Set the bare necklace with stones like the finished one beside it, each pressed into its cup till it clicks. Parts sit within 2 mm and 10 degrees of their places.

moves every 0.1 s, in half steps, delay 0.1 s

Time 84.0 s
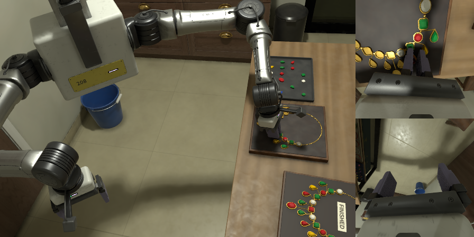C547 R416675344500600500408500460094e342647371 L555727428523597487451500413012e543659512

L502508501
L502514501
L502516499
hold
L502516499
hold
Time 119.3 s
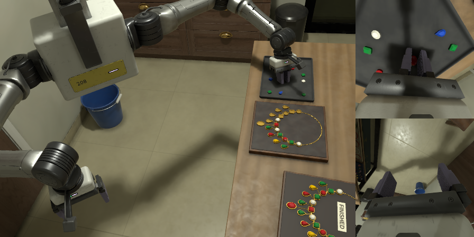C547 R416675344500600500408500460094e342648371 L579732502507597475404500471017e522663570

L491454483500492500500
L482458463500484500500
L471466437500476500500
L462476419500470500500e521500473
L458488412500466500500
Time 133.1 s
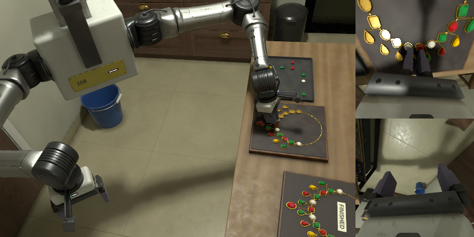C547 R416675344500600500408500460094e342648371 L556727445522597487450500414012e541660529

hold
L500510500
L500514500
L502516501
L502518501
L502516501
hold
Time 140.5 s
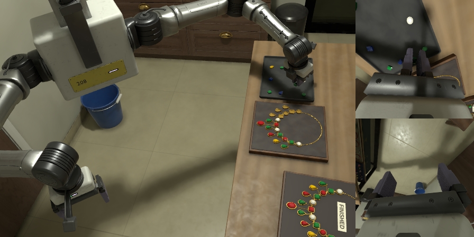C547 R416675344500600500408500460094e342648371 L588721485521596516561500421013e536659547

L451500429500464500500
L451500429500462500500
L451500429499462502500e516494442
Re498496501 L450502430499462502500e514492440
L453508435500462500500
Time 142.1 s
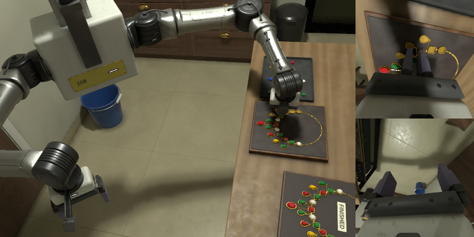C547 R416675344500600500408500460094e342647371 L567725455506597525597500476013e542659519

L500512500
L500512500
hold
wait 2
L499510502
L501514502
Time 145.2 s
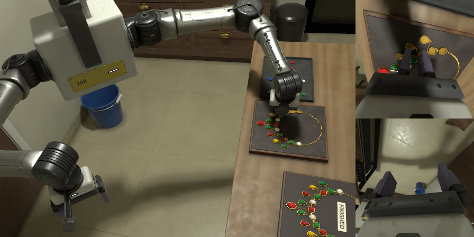C547 R416675344500600500408500460094e342647371 L566725455506597525597500476020e542660519

L518484545500504500500
L528492573500506500500
L537494593500508500500
L540498602500510500500
L540500602500510500500
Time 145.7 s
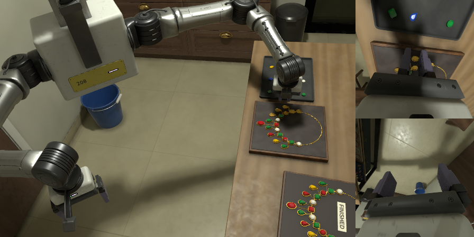C547 R416675344500600500408500460094e342647371 L573721471508597525596500472020e541659531

L538502601500510500500
L538500601500510500500
L538500601500510500500e472506565
Re502504499 L540500602500508500500e471510560
L540500602502508501500
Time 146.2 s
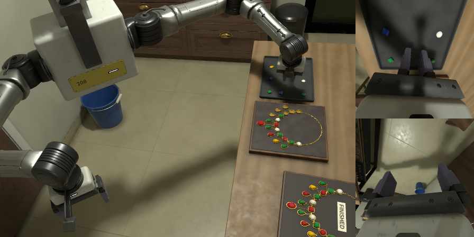C547 R416675344500600500408500460094e342647371 L583722497510597524593500463020e534659551

L538500601500510500500
L540502602500510500500
L538502601501508498500
L535510592501508498500
L531520578500508500500
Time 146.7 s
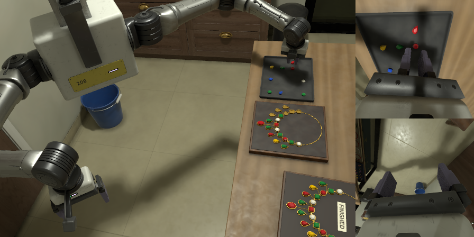C547 R416675344500600500408500460094e342648371 L593722524512597523590500456020e527660563

L524526558500506500500
L516526538e494508506
L506524521
L502520507
hold
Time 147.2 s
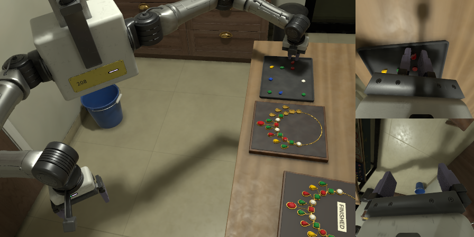C547 R416675344500600500408500460094e342648371 L598728535512597523588500453020e525662566

L501504498
hold
hold
L500508500500502500500
L501514498
L501514498
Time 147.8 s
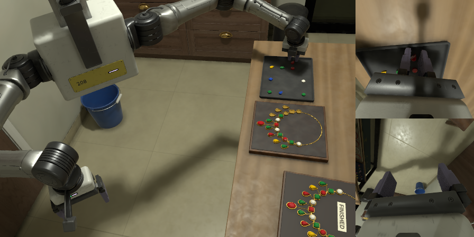C547 R416675344500600500408500460094e342648371 L598730535512597523588500452020e525662566

L501510498
hold
hold
hold
L500500500500500500480
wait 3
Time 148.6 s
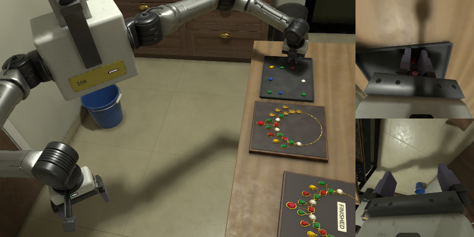C547 R416675344500600500408500460094e342648371 L598732535513597522588500452020e526662565

hold
hold
hold
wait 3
L500480500
L499460498500502500500
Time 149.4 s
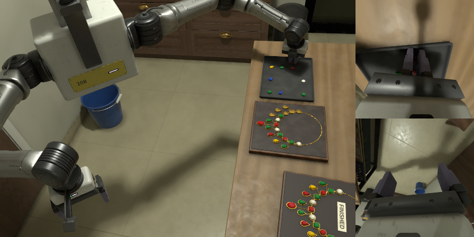C547 R416675344500600500408500460094e342648371 L598732535513597522588500452012e526662565

L491452481500508500500
L480456456502516501500
L467466429502526501500
L461478409500534500500
L457490399500538500500e512504483
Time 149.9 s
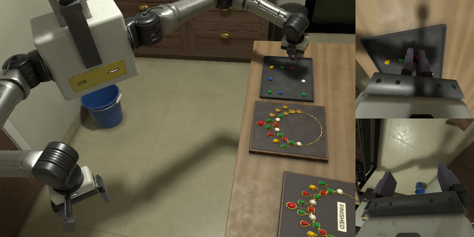C547 R416675344500600500408500460094e342648371 L594722527515596522582500443012e525660567

L456498397499538502500
L454500396499538502500
L454502398500536500500
L454500396500536500500
L454500396499538502500
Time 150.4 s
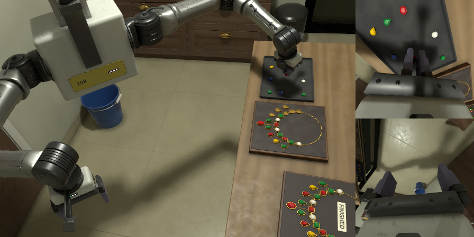C547 R416675344500600500408500460094e342648371 L582720500521596516558500419012e529660560

L454500396498538501500
L454500396498538499500
L452500398500538500500
L454502398500536500500
L458506406500534500500
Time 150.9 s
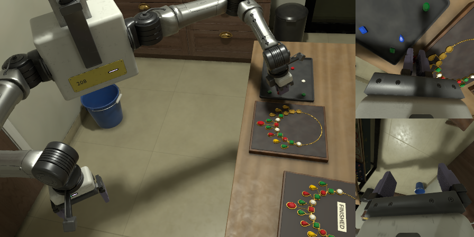C547 R416675344500600500408500460094e342648371 L570720473525597507528500404012e536659547

L462510417500530500500
L472512441500522500500
L481514461499514502500
L491516481499508502500
L498516493
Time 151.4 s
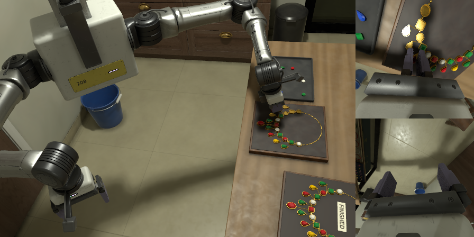C547 R416675344500600500408500460094e342648371 L562723455526597502505500400012e540660533

L500510500
hold
hold
hold
L501504502
L499508502500498500500
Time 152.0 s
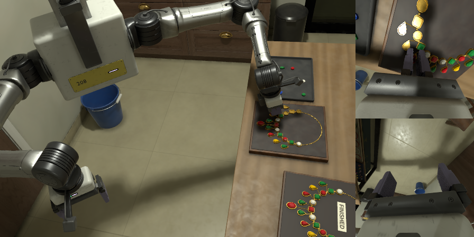C547 R416675344500600500408500460094e342648371 L561725454526597501503500400012e540660532

L500512500
L500512500
hold
hold
hold
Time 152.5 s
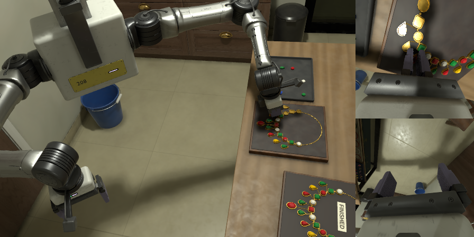C547 R417675344500600500408500460094e342648371 L561727454525597501504500400012e540660532

L502510501
L502514501
L502516501
L502516501
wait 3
L501506502
L499498502
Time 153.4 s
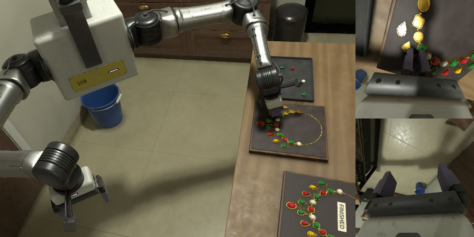C547 R417675344500600500408500460094e342648371 L561727454525597501504500400012e541660531

hold
L499496502
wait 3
L500498500500500500510
L500500500500500500509
hold
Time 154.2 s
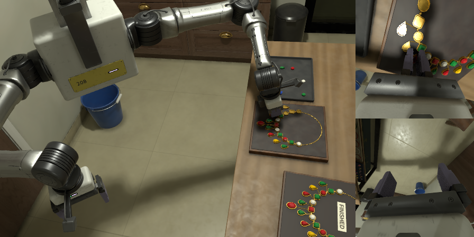C547 R416674344500600500408500460094e342648371 L561727454526597501504500400012e540660532

hold
hold
hold
hold
L500484500
L503470505
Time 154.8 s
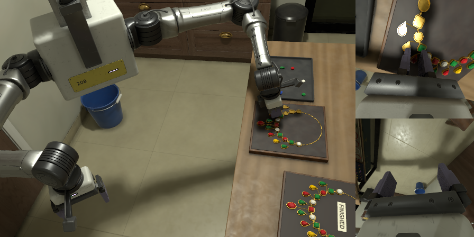C547 R416675344500600500408500460094e342648371 L561727454526597501504500400021e540660532

L512472522
L522484544500498500500
L535492569500496500500
L546494589500496500500
L553498602500496500500e469502574
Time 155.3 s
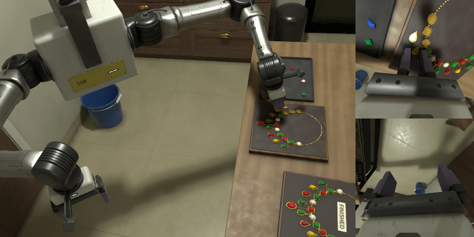C547 R416675344500600500408500460094e342648371 L566722462526597501505500400021e538659540

Re502502499 L554500604500494500500e468506572
L553500602e468508565
L554498598500496500500
L553502600502494499500
L553500600
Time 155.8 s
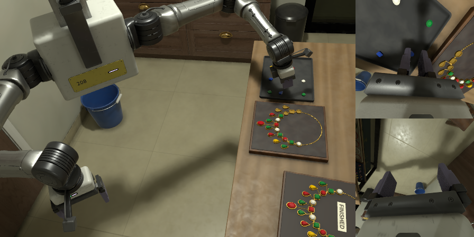C547 R416675344500600500408500460094e342648371 L579722488525597502509500400021e530660558

L553500602500496500500
L553502600500494500500e475508534
L548510590
L541520577501496498500
L530526559
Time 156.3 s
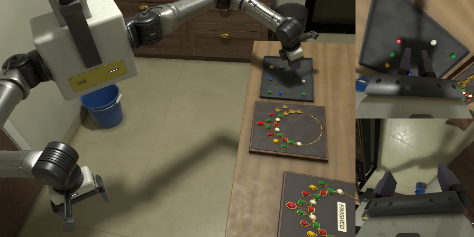C547 R416675344500600500408500460094e342648371 L593722514525597503514500401021e524661568

L519528539500498500500
L511524520
L505520506
hold
hold
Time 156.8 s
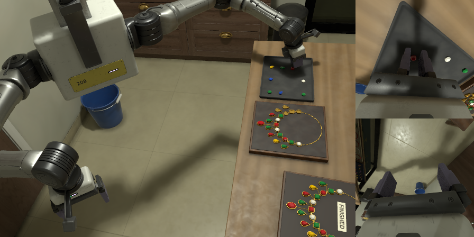C547 R416675344500600500408500460094e342648371 L598729523526597504515500401021e523661568

hold
L500500500
L500502500
L498508499500498500500
L498514499500496500500
L500514500500496500500
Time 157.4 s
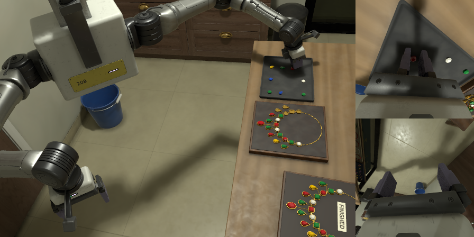C547 R416675344500600500408500460094e342648371 L598730523526597504516500401021e523661568

L500510500
hold
L500502500
L500500500500500500480
L500500500
hold
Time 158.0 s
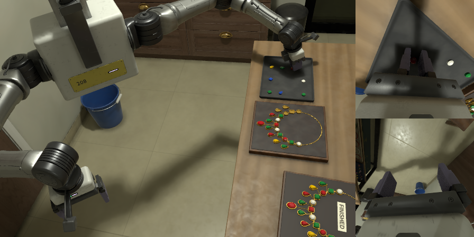C547 R416675344500600500408500460094e342648371 L598732523526597504517500402021e524661567

hold
hold
hold
hold
hold
L500480500
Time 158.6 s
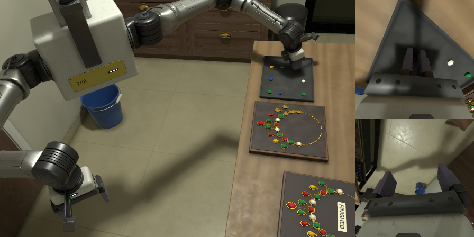C547 R416675344500600500408500460094e342648371 L598732523526597504517500402013e524661567

L499462498
L493454481500496500500
L486456458500494500500
L477466430500490500500e514500481
Re498494501 L471478410500486500500e523504467
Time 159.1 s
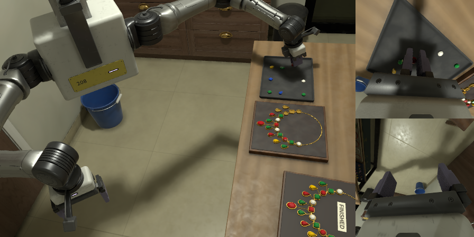C547 R416675344500600500408500460094e342648371 L596722517526597505520500402013e524660568

L468488400500484500500
L467496402500484500500
L467500402500486500500
L467500402500486500500
L465500402499484502500
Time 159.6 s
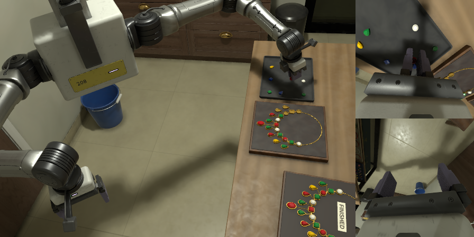C547 R416675344500600500408500460094e342647371 L587720492525596509533500406013e531660557

L465502404499484502500
L465500402500486500500
L466500404500486500500
L470506412500486500500
L473512425500488500500
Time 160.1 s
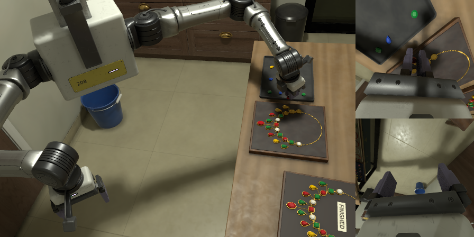C547 R416675344500600500408500460094e342647371 L578721467523597512546500411013e539659538

L480514444500492500500
L486512462500494500500
L493514481e506496479
L498516493
L502510501
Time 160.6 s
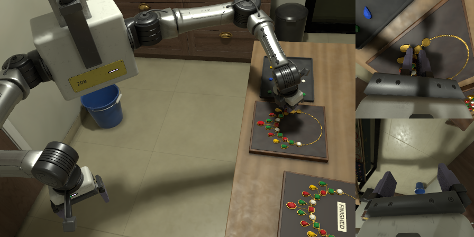C547 R416675344500600500408500460094e342647371 L574724456522596514551501414013e542660526

hold
hold
hold
L498504499
L498508499
L498512499
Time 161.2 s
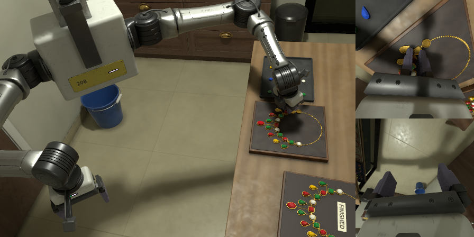C547 R416675344500600500408500460094e342647371 L574725456522597514551500414013e542659526

L500512500
hold
hold
hold
L499510502
L499514502
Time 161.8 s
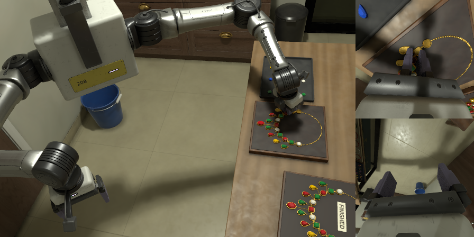C547 R417675344500600500408500460094e342647371 L574727456522597514551500414013e542660525

L499516502
L499518502
hold
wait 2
L499506502
L500498500
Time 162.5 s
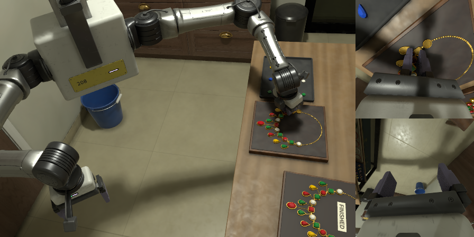C547 R417675344500600500408500460094e342647371 L574727456522597513551500414013e542660525

L500496500
hold
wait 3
L500498500500500500510
L500500500500500500507
hold
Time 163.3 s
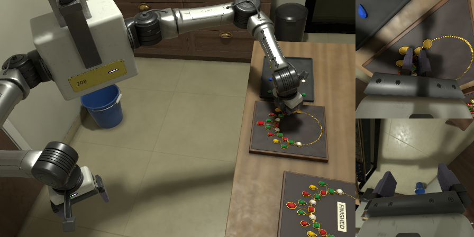C547 R416675344500600500408500460094e342647371 L574727456523596514551500414013e542660525

hold
hold
hold
hold
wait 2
L498484499
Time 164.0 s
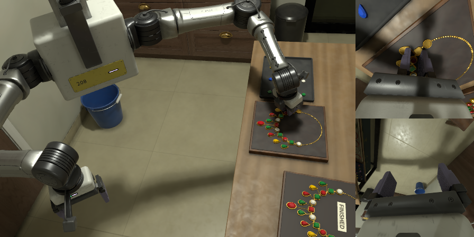C547 R416675344500600500408500460094e342647371 L574727456522596514551500414020e542660525

L499470504
L501472523
L503484547500498500500
L500492575
L500496596500496500500
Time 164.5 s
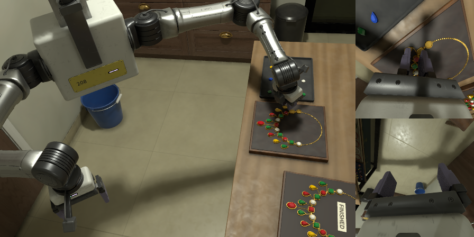C547 R417675344500600500408500460094e342647371 L574722460522596514552500414020e541659531

L500498609
L502500609500496500500
L503500607
L503500607499496502500e454506584
L501500607e450512583
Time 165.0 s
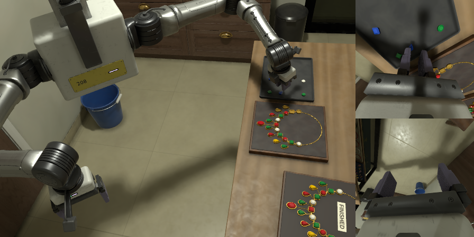C547 R416675344500600500408500460094e342647371 L575722487522596514554500416020e533659554

L501502607500496500500
L500502609
L503502607502496501500
L502510597
L502520582500498500500e458504544
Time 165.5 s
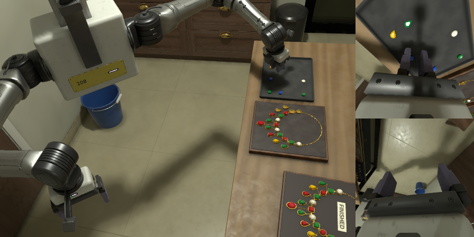C547 R416675344500600500408500460094e342647371 L575722515521597515556500417020e519660574

L500528561e467506532
L500528542500498500500e480506519
L500524521
L502520507
hold
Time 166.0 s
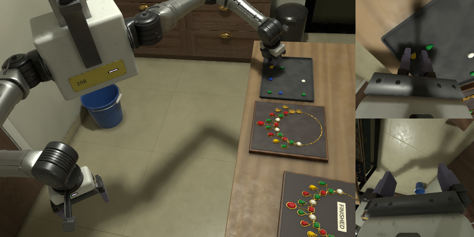C547 R416675344500600500408500460094e342647371 L575728530521597515558500418020e512661581

hold
hold
L501508498
L501514498500502500500
L501514498
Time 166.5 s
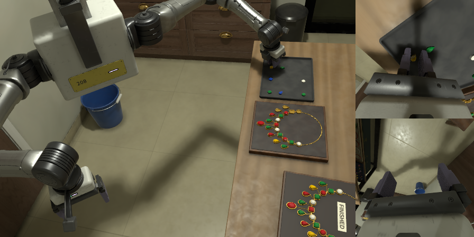C547 R416675344500600500408500460094e342647371 L575730530521597515557500418020e512661580

L500510500
hold
hold
hold
L498500499500500500480
hold
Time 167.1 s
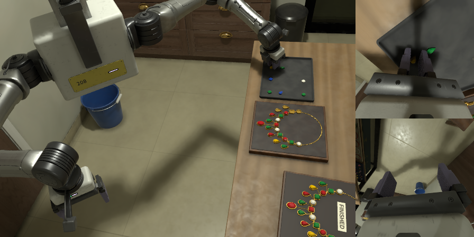C547 R416675344500600500408500460094e342647371 L575732530521597515557500418020e513661580

hold
hold
hold
hold
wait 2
L500480500
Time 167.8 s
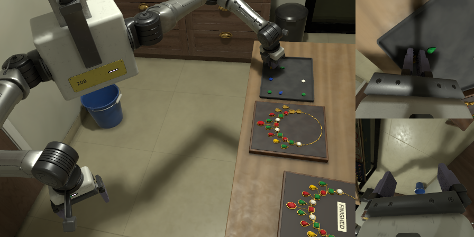C547 R416675344500600500408500460094e342647371 L575732530521597515557500418012e513661580

L501462498
L499454481500506500500
L496458457500510500500
L493466427500516500500e527500475
L491476407500522500500e536504463
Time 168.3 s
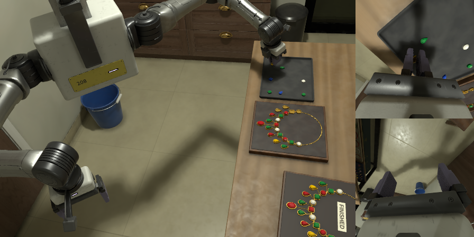C547 R416675344500600500408500460094e342647371 L575723524522597514553500415012e513660579

L490488395500524500500e547504449
L490496395500524500500e548502444
L490500397500524500500
L489500398500524500500
L489500398500524500500
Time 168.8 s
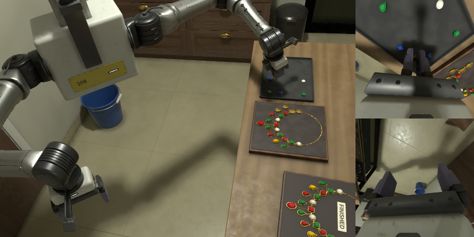C547 R416675344500600500408500460094e342647371 L572720497524597509534500406012e524660567

L490500397498524499500
L490500397498524499500
L489502398500524500500
L488506409500522500500
L489510419500518500500
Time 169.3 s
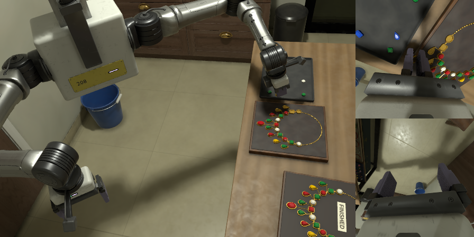C547 R416675344500600500408500460094e342647371 L569721471526597504513500401012e535659548

L493512441500514500500
L496512459500510500500
L498514480
L499516496
L501512502
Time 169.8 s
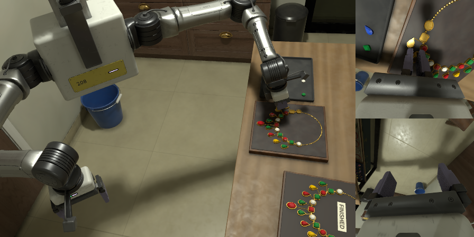C547 R416675344500600500408500460094e342647371 L568724459526597501504500400012e539660536

hold
hold
hold
L499504498
L499508498500498500500
L498510499
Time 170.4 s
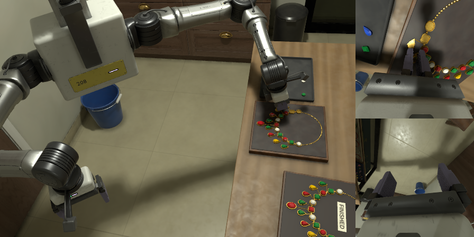C547 R416675344500600500408500460094e342647371 L568725459526597501504500400012e539660536

L500510500
L500508500
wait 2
L500510500
L502514501
L502516501
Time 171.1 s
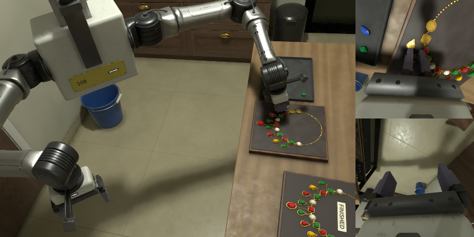C547 R417675344500600500408500460094e342647371 L568727459526597501504500400012e540660535

L502518501
hold
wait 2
L500506500
L500498500
L500496500
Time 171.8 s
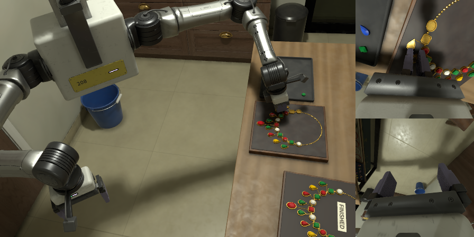C547 R417675344500600500408500460094e342648371 L568727459526597502504500400012e540660535

hold
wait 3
L501498498500500500510
L501498498500500500509
hold
hold
